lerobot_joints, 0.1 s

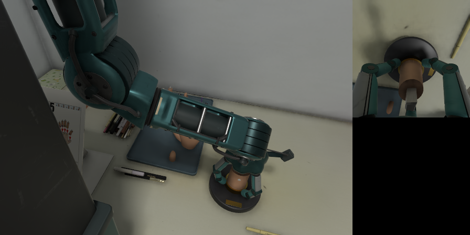R joints 80 0 73 42 -59 100, 196 -295 39, 1 0 -100, -95 31 -1, 53, tips 0 -36 152, 30 17 152, -29 17 152. Torso joints 837. Base. Camera -163 -214 553, 72 19 -67, 28 -96 3
{"j1.pos": 80.1, "j2.pos": 0.3, "j3.pos": 72.5, "j4.pos": 41.8, "j5.pos": -59.0, "j6.pos": 100.1, "grip.pos": 36, "thumb_x.pos": 0.0, "thumb_y.pos": -35.5, "thumb_z.pos": 152.1, "index_x.pos": 30.0, "index_y.pos": 17.3, "index_z.pos": 151.8, "middle_x.pos": -29.4, "middle_y.pos": 16.9, "middle_z.pos": 151.7, "t1.pos": 836.6, "forward.pos": 0.0, "left.pos": 0.0, "turn_left.pos": 0.0}

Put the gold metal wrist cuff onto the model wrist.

{"j1.pos": 80.2, "j2.pos": 0.5, "j3.pos": 71.6, "j4.pos": 42.1, "j5.pos": -58.5, "j6.pos": 99.5, "grip.pos": 26, "thumb_x.pos": 0.0, "thumb_y.pos": -21.9, "thumb_z.pos": 148.1, "index_x.pos": 14.0, "index_y.pos": 8.3, "index_z.pos": 145.8, "middle_x.pos": -14.5, "middle_y.pos": 8.0, "middle_z.pos": 146.7, "t1.pos": 836.6, "forward.pos": 0.1, "left.pos": 0.0, "turn_left.pos": 0.0}
